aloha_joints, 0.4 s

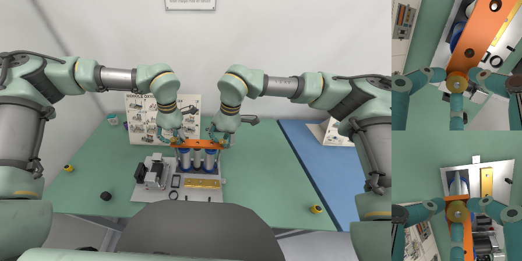R joints 98 27 -91 110 -117 109 85, 444 -83 1092, 0 0 -100, -80 60 0, 31, tips 0 -25 146, 20 11 146, -19 12 146. L joints 106 31 -102 112 -108 98 -76, 444 112 1092, 0 0 -100, -58 -82 0, 32, tips 0 25 146, 20 -12 146, -20 -12 146. Torso joints 454. Base. Camera 108 4 1491, 70 4 -72, 5 -100 0
[1.855, 0.536, -1.778, 1.962, -1.892, 1.707, -1.321, 0.23, 0.000, 0.025, 0.146, 0.020, -0.012, 0.146, -0.020, -0.012, 0.146, 1.719, 0.471, -1.595, 1.926, -2.048, 1.900, 1.484, 0.22, 0.000, -0.025, 0.146, 0.020, 0.011, 0.146, -0.019, 0.012, 0.146, 0.454, 0.000, 0.000, 0.000]

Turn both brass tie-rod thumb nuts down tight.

[1.785, 0.546, -1.684, 1.961, -1.973, 1.810, -0.314, 0.26, 0.000, 0.027, 0.147, 0.024, -0.014, 0.147, -0.023, -0.014, 0.146, 1.803, 0.468, -1.706, 1.934, -1.943, 1.765, 0.489, 0.26, 0.000, -0.026, 0.146, 0.023, 0.013, 0.146, -0.022, 0.013, 0.146, 0.454, 0.000, 0.000, 0.000]
